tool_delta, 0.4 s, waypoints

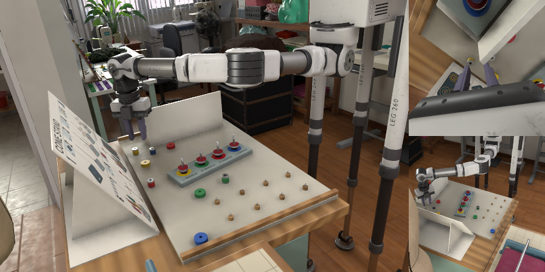R -254 422 916, 1 100 1, 98 -1 -18, 30. Base. Camera 501, -4 44 90, 99 10 0

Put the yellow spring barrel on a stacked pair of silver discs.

R497483518501499500500 B499500500
